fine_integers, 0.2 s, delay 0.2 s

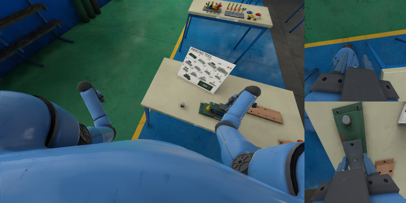R 526 -528 140, 0 0 -100, 98 -22 0, 48. L 394 478 144, 0 0 -100, 85 -52 0, 44. Base. Camera 94 10 875, 46 8 -88, 16 -99 0
52631,-52774,13976,-24546,-19597,38,4759,39360,47791,14433,27374,15399,-1,4415,0,0,0

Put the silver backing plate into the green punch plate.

52618,-52721,12464,-24554,-19598,36,3970,39338,47821,14429,27386,15377,-12,4415,3,3,2
